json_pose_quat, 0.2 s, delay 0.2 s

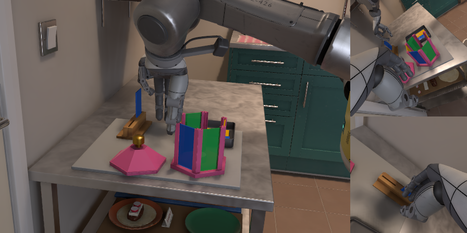R 686 74 143, -18 -2 -98, 97 15 -18, 18, tips 16 33 134, 26 68 136, 6 68 136, -11 44 71. L 513 488 212, 0 1 -100, -26 97 0, 42, tips 14 -22 134, 25 -80 135, 6 -80 135, -11 -80 131. Base. Camera 321 1158 477, 25 -90 -34, -96 -28 4
{"right": {"position": [0.686, 0.074, 0.143], "rotation": [0.060, -0.650, -0.755, 0.066], "gripper": 0.018, "thumb": [0.016, 0.033, 0.134], "index": [0.026, 0.068, 0.136], "middle": [0.006, 0.068, 0.136], "ring": [-0.011, 0.044, 0.071]}, "left": {"position": [0.513, 0.488, 0.212], "rotation": [0.001, -0.132, 0.991, 0.002], "gripper": 0.042, "thumb": [0.014, -0.022, 0.134], "index": [0.025, -0.080, 0.135], "middle": [0.006, -0.080, 0.135], "ring": [-0.011, -0.080, 0.131]}, "base": [0.000, 0.000, 0.000]}

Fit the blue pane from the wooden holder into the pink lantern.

{"right": {"position": [0.736, 0.065, 0.155], "rotation": [-0.036, -0.649, -0.759, -0.043], "gripper": 0.019, "thumb": [0.015, 0.033, 0.134], "index": [0.026, 0.069, 0.135], "middle": [0.006, 0.068, 0.135], "ring": [-0.011, 0.044, 0.072]}, "left": {"index": [0.025, -0.080, 0.136]}}
